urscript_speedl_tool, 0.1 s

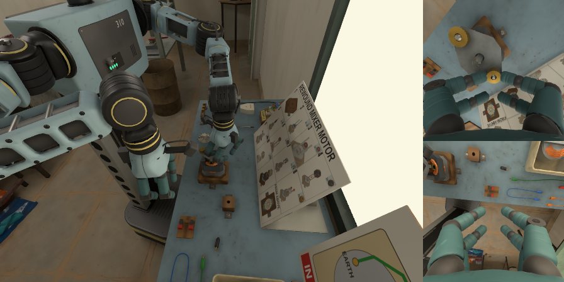R -134 368 241, 0 100 -1, 2 -1 -100, 24, tips 19 -20 131, 19 20 131, -19 21 131, -19 -20 131. L 8 494 430, 0 100 0, 71 0 71, 15, tips 18 16 110, 19 -16 110, -19 -14 109, -19 14 109. Base. Camera 619, -5 70 71, 100 7 0

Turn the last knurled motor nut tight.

speedl(in_tool([0.000, 0.000, 0.000, 0.00, 0.00, 0.00]), a=5) # right
rq_move(200) # right
set_thumb([0.000, 0.000, 0.000]) # right
set_index([0.000, 0.000, 0.000]) # right
set_middle([0.000, 0.000, 0.000]) # right
set_ring([0.000, 0.000, 0.000]) # right
speedl(in_tool([-0.002, -0.007, -0.001, 0.00, -0.01, 0.23]), a=5) # left
rq_move(230) # left
set_thumb([0.000, -0.002, -0.011]) # left
set_index([0.000, 0.000, 0.000]) # left
set_middle([0.000, 0.000, 0.000]) # left
set_ring([0.000, 0.000, 0.000]) # left
set_base([0.000, 0.000, 0.00])
